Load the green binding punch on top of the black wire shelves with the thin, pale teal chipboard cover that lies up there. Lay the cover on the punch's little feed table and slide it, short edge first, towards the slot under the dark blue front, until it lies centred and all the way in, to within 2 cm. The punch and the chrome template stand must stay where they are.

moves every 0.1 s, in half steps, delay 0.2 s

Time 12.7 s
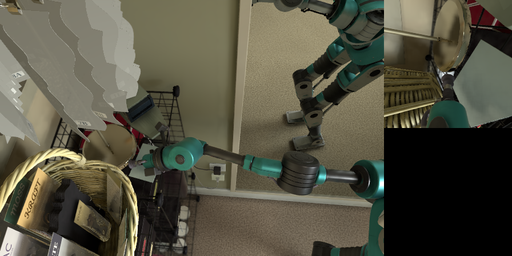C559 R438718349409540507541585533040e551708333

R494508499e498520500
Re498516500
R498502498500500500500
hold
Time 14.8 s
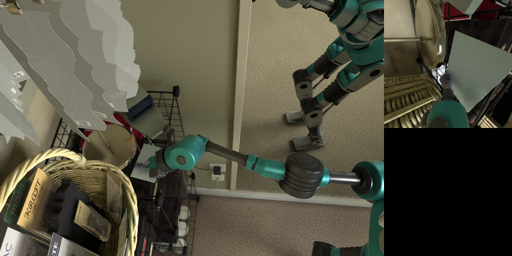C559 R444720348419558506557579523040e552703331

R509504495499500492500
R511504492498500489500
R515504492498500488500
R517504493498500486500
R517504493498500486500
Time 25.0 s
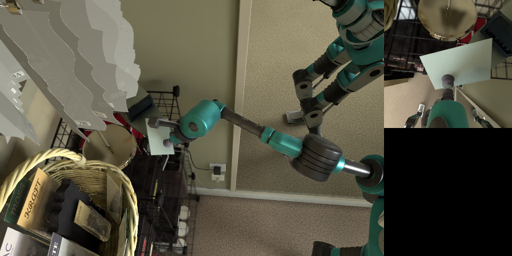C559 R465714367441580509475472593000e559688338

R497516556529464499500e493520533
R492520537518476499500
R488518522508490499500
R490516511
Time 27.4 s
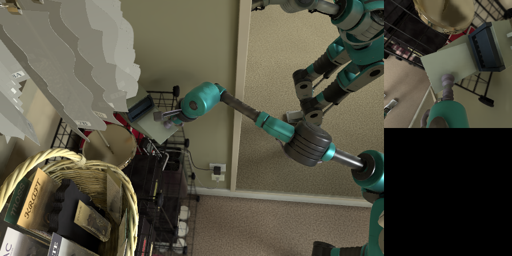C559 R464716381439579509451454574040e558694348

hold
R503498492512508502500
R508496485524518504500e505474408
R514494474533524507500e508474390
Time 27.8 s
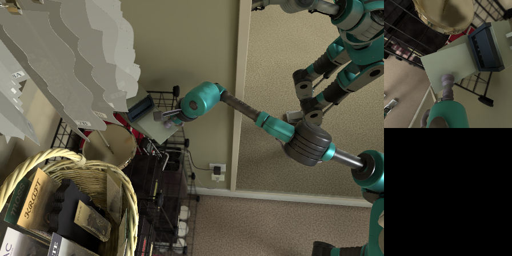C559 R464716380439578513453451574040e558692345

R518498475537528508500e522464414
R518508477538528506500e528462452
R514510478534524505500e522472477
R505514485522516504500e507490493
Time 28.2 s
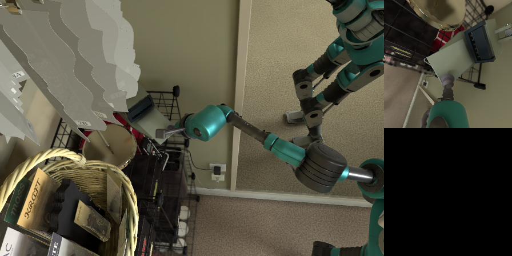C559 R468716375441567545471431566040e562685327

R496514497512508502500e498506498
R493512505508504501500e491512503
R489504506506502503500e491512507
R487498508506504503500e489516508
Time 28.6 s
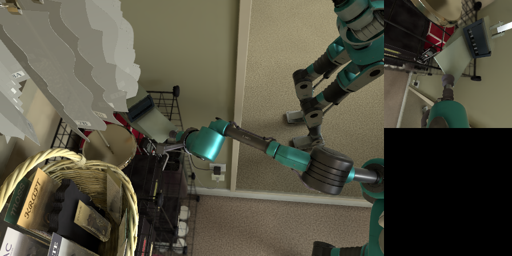C559 R467719373443559557478422559040e562685326

R485500508508504503500e487520506
R483500507510504504500e487522504
R485498508510504504500e487520506
R485498506507502505500
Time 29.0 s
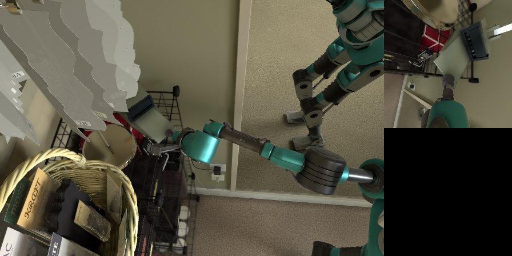C559 R464719375443555562482419555040e559689328

R487500506505502505500
R489500506504502503500
R491500505
R497500504502500500500
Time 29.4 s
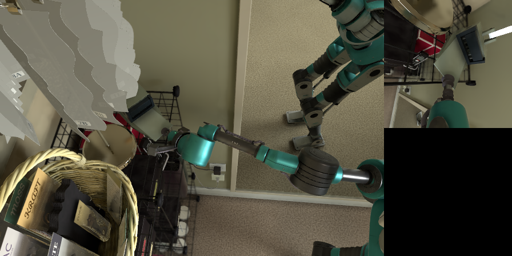C559 R461719376443550565485416552040e557692329

hold
R500500502
hold
hold
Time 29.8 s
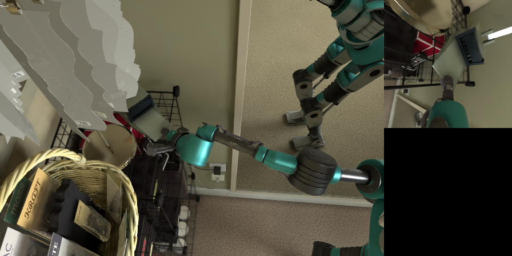C559 R461718377443549565485415551040e557693330

R496500499498498500500
R490500496
R488502496496496499500
R490502498496496501500
hold
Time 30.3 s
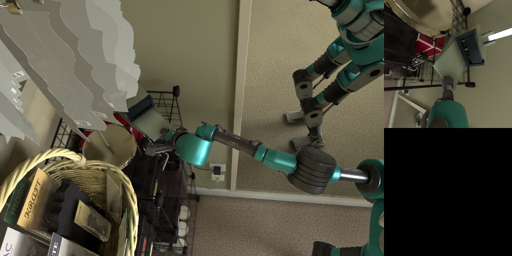C559 R460719376442550564484416552040e556694331

R498500500500498500500
hold
hold
R504500499496498499500
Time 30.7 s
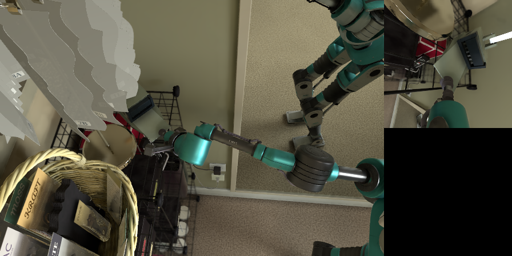C559 R459718375441551562484417553040e556694332

R513496494492496497500
R524490490487492494500
R531484487481488491500
R538476488477486490500
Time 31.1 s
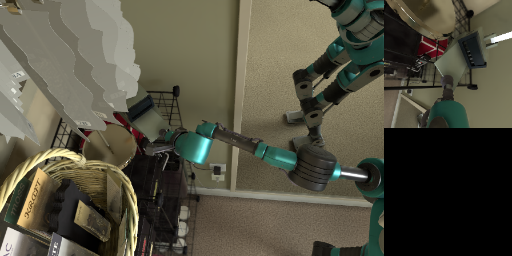C559 R461718375440555559481419556040e559689331

R542470491474486488500e531460483
R542464493472484487500e528466492
R539462494474484488500e527468510
R537464498475484490500e523472520
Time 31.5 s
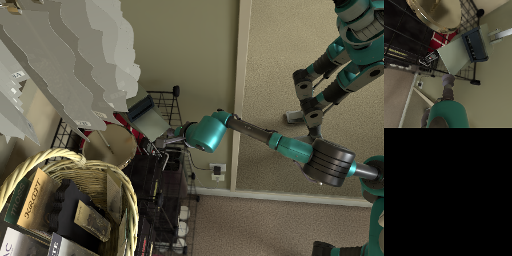C559 R469712372440569542468432566040e566679329

R531468497477486490500e519480521
R522474500483490493500e511488518
R514484500489494494500e504494511
R508494501e501498504
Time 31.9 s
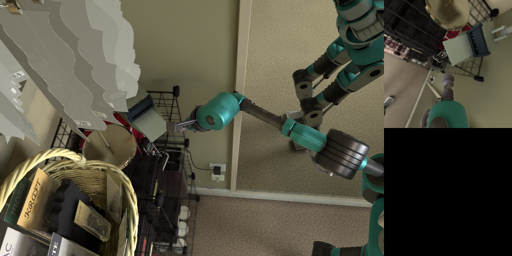C559 R477704371442579522456448573040e570674333

R502498500
R500502500500500500500
hold
hold
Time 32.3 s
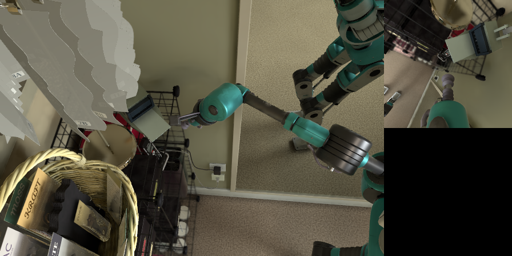C559 R478703372443581518454451574040e570674334

hold
hold
hold
hold
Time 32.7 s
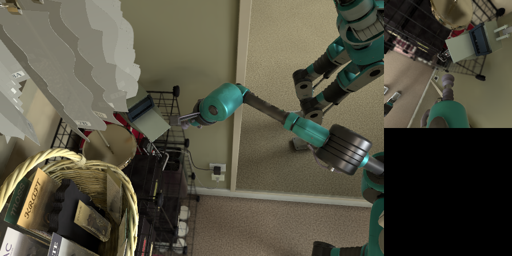C559 R478703372443580518454451574040e570674334

hold
hold
hold
hold
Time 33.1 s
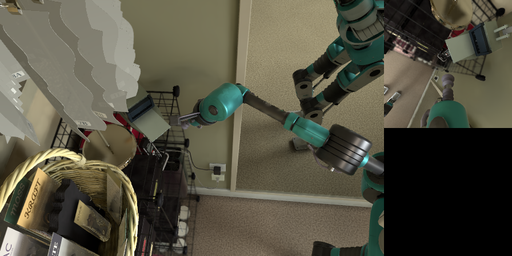C559 R478703372443580518454451574040e570674334

done
